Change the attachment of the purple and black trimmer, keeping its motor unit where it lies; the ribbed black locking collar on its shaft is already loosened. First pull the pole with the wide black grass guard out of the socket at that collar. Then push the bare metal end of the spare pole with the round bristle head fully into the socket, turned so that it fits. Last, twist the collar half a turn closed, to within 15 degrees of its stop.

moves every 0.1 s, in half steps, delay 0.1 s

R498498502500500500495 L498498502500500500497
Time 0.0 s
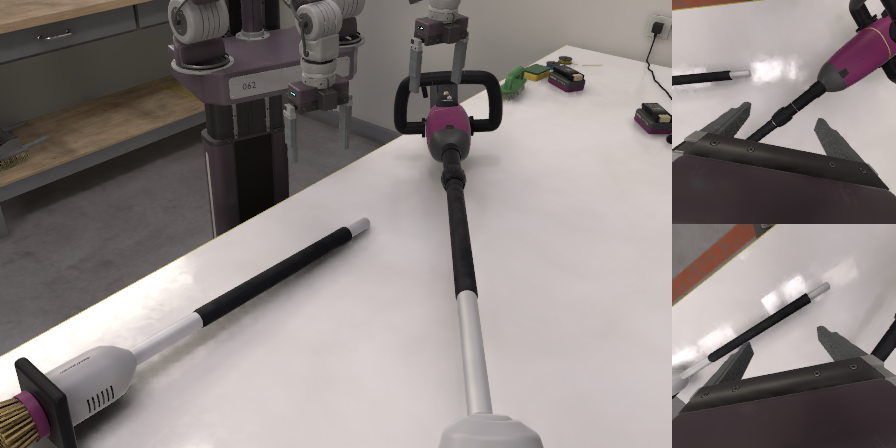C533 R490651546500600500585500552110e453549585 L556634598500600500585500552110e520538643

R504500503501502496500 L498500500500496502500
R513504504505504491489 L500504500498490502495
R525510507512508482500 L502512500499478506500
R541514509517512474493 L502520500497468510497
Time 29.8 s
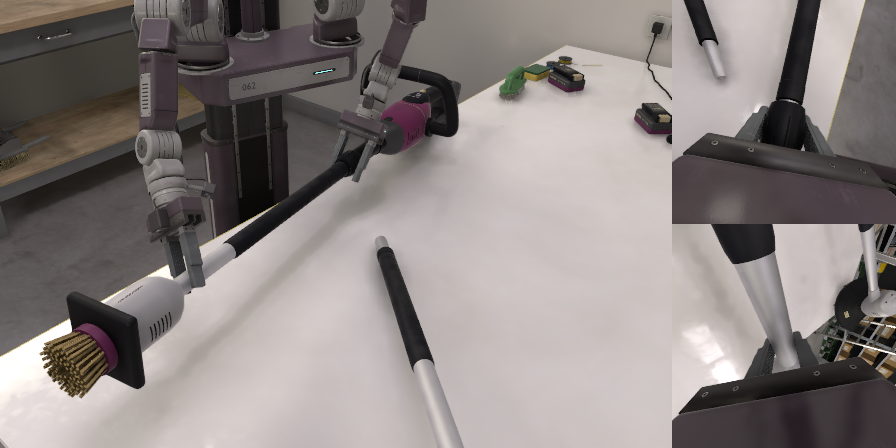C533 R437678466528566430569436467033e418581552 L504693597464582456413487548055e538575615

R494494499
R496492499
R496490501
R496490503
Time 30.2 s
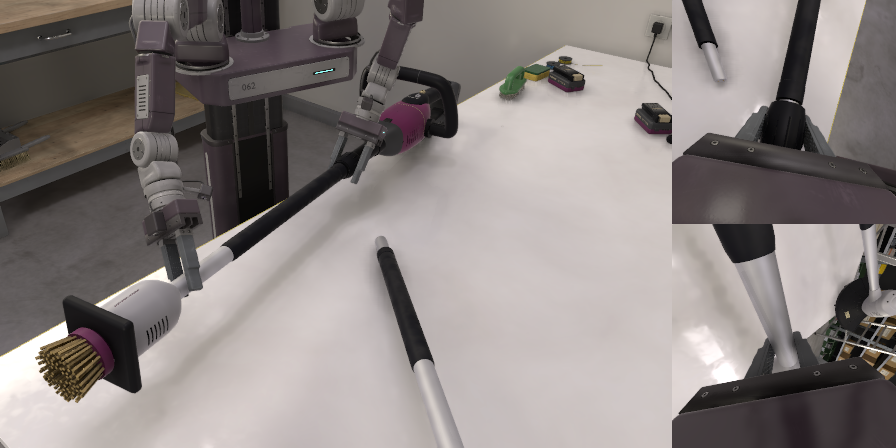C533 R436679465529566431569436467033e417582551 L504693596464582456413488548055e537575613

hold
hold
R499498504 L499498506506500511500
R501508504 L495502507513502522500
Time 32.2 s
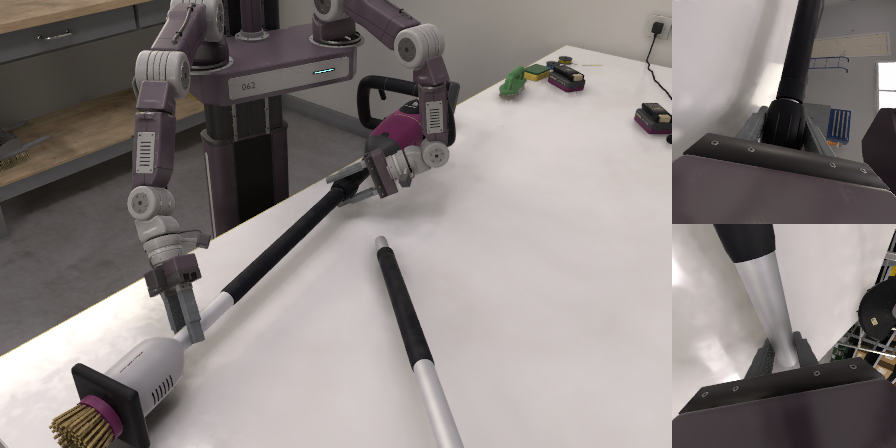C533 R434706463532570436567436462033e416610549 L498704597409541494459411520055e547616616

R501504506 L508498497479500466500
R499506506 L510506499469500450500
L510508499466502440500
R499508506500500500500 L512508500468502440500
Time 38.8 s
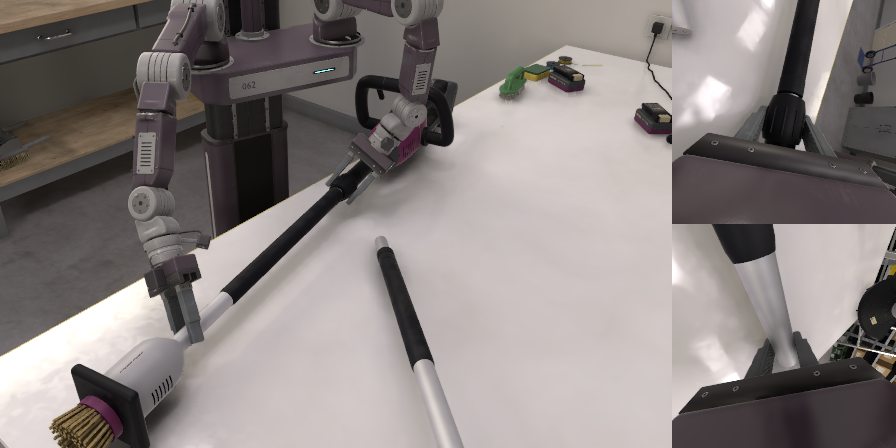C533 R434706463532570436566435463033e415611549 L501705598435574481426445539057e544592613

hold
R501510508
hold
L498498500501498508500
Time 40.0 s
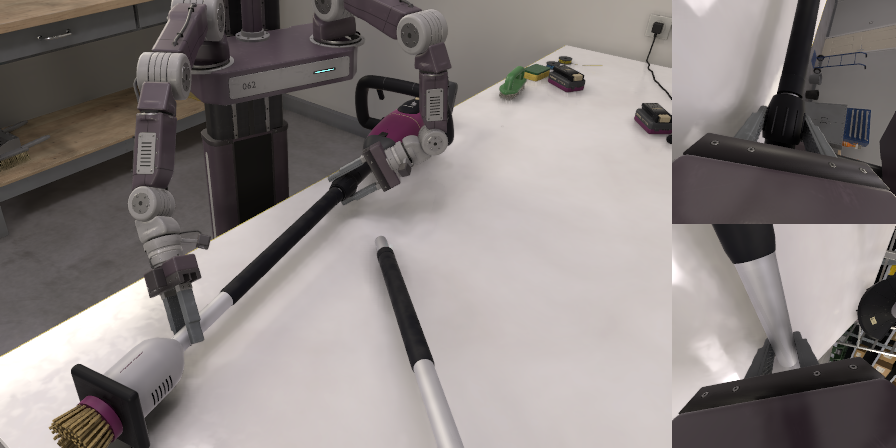C533 R434706463532570436566435463033e415612549 L500703599413549493451416525057e548609616

hold
hold
R503518506502500500520 L492500503503498508524
hold
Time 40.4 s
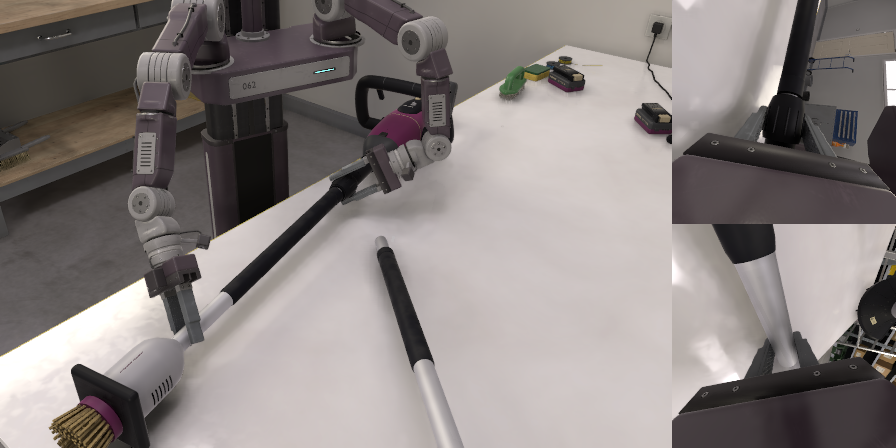C533 R434706463532570436566435463033e415612549 L500703598410544492456413523057e549612617

R501514504502500500500
R498500502 L498498502
R499494508 L504496503
R498486514 L513494504
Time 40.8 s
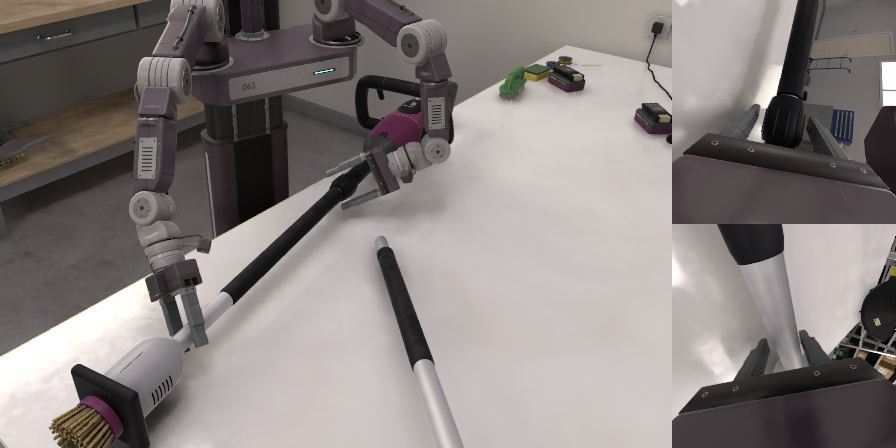C533 R435709463532571437566436462053e416613549 L499703598409542493458412521081e548613617

R493478521 L523488505
R486468530 L539482505
R479456541 L549474504500500498497
R468442551 L550466497497500494500
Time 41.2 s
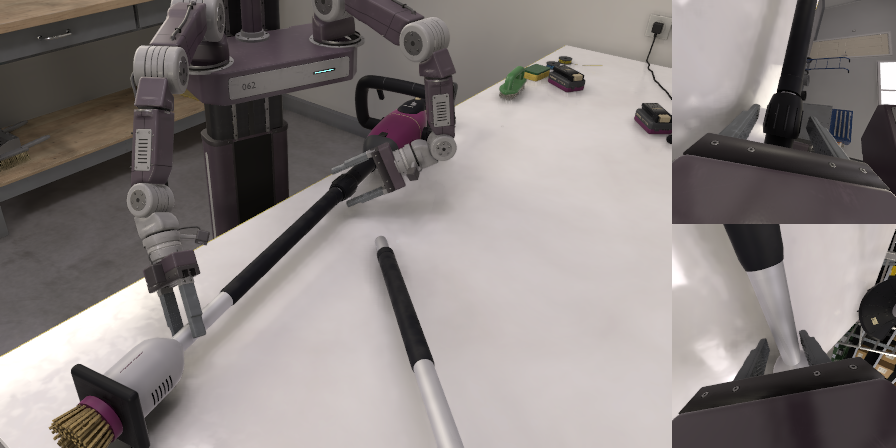C533 R433705466532570436566436462053e414606548 L504701599409541493458412521081e551612619

R457430558 L538462485492500487500
R445424558 L512460466487500480494
R433422555 L483460448480500472493
R422420553 L454462427475500463500
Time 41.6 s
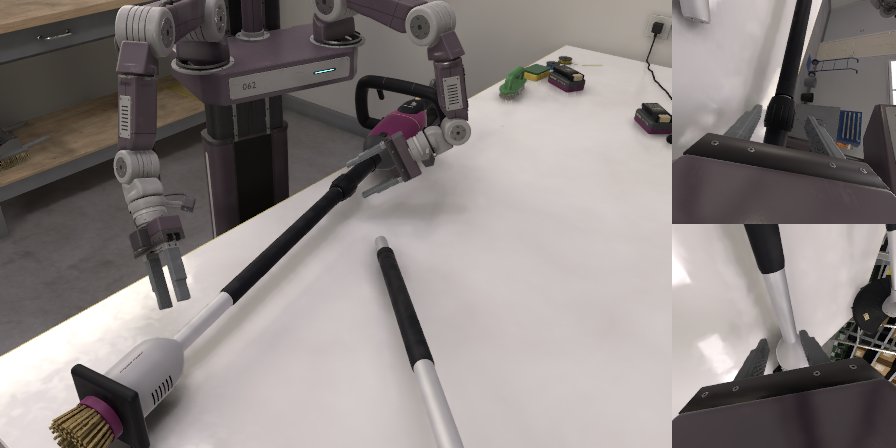C533 R424691477531570436566436462053e408588551 L511693595413549490450417526074e552601619

R420420549 L436468414470498456496
R429430542 L427478409467498452500
R442444536 L425488407467498452497
R459460526 L427500405467498452500
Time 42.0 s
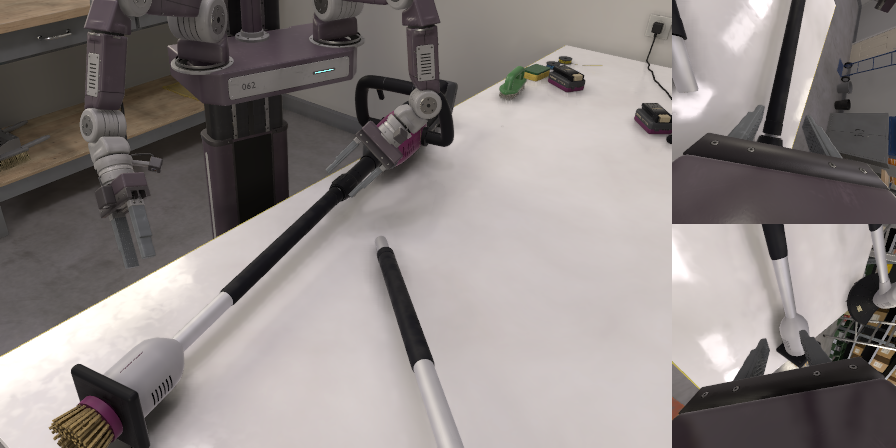C533 R408676486531570436566436462053e398572559 L500687577432570478428443540067e535579611

R476474517 L432508410468496454500
R491486509 L441514423472496459500
R499494504 L453514438477498467500
L466512456483498476500
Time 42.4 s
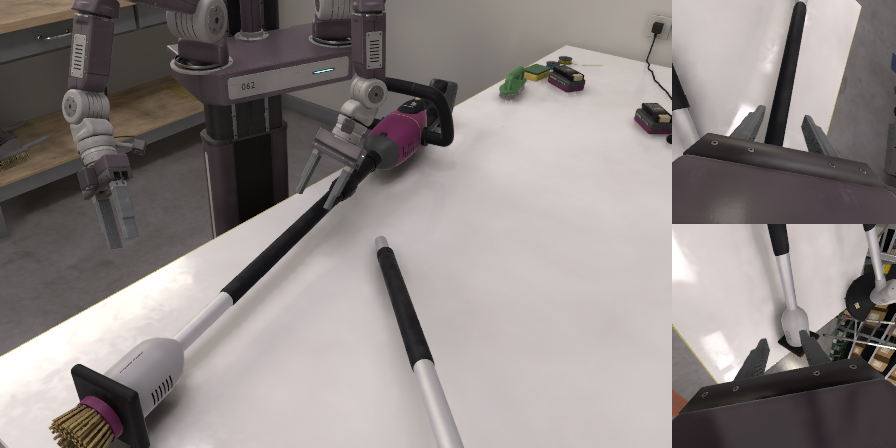C533 R402670490532570436566436462053e394567563 L485689559458582461414478547064e511572605

L478508473488498485500
hold
L500500498498500498500
L500498502
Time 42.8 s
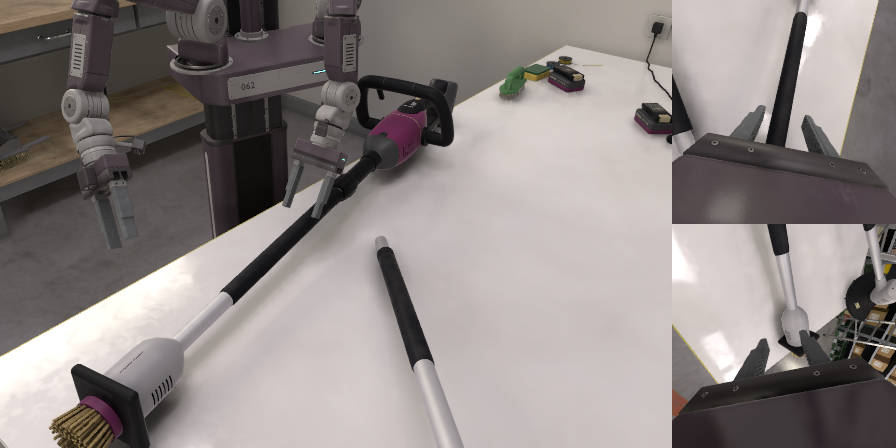C533 R402670490532571437566436462053e394567563 L480691552468583454412493548064e502573603

hold
hold
hold
L500498500
R500500502 L500498498
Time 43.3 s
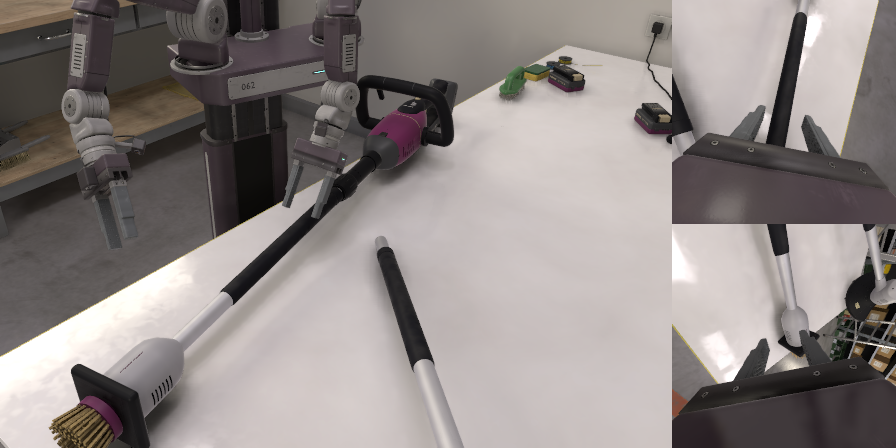C533 R402670490532570437566436462053e394567563 L480691552468583454412493548064e501573603

hold
hold
hold
L498504498
L495512495
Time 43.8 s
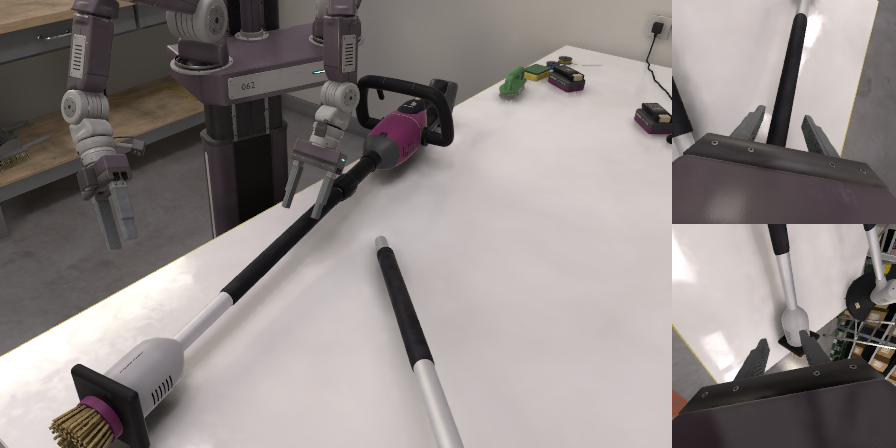C533 R402670490532571437566436462053e394567563 L480691551468583454412493548064e501573603

L490520489
L488528485
L485536480
L483540478
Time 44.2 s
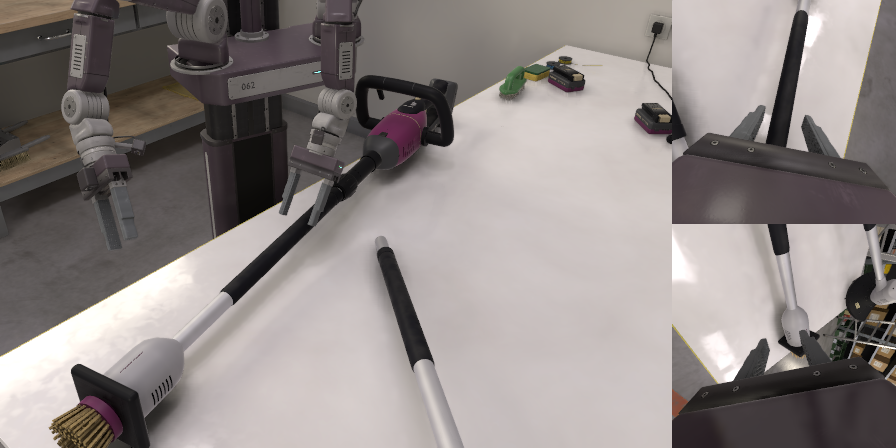C533 R402670490532571437566436462053e394567563 L478695549468583454412493548064e500578601

L483540478
L485538478
L487534481
L488526487
